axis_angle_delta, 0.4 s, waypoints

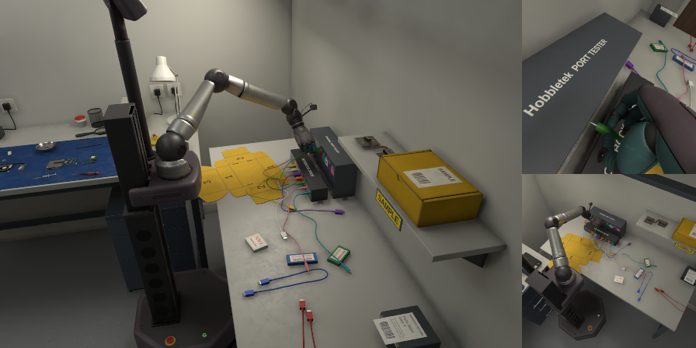R 665 145 961, 28 3 -96, 12 -99 0, 0, tips 17 36 106, 19 56 107, 7 46 63, -10 43 56, -22 42 51. Base. Camera 201 -1341 1819, 13 84 -53, 98 -17 -4

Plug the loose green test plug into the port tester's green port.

position: 0.3 0.0 0.0; rotation: 0.57 -0.55 0.61 0.2; thumb: 0.2 1.3 -0.7; index: 0.3 -1.3 -0.9; middle: 0.0 0.0 0.0; ring: 0.0 0.0 0.0; little: 0.1 -0.1 0.1
base: 0.0 0.0 0.0
